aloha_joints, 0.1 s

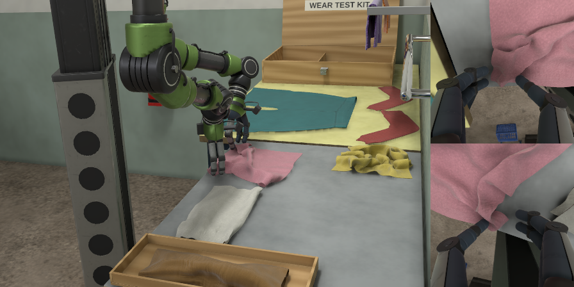R joints -63 -13 85 31 -41 129, 195 86 827, 1 0 -100, 10 -100 0, 44, tips 0 -31 145, 12 30 146, -12 30 146. L joints 27 -14 86 19 -106 30, 278 283 827, 1 2 -100, -54 -84 -2, 44, tips 0 31 145, 12 -30 147, -12 -30 147. Torso joints 824. Base. Camera 130 -1335 1405, 4 94 -34, 100 -6 -5
[0.464, -0.241, 1.499, 0.337, -1.849, 0.531, 0.35, 0.000, 0.031, 0.145, 0.012, -0.030, 0.147, -0.012, -0.030, 0.147, -1.101, -0.230, 1.486, 0.544, -0.715, 2.257, 0.35, 0.000, -0.031, 0.145, 0.012, 0.030, 0.146, -0.012, 0.030, 0.146, 0.824, 0.000, 0.000, 0.000]

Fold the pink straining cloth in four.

[0.462, -0.245, 1.515, 0.338, -1.856, 0.542, 0.35, 0.000, 0.032, 0.145, 0.012, -0.030, 0.147, -0.012, -0.030, 0.147, -1.101, -0.236, 1.503, 0.532, -0.721, 2.277, 0.35, 0.000, -0.032, 0.145, 0.012, 0.030, 0.146, -0.012, 0.030, 0.146, 0.824, 0.000, 0.000, 0.000]
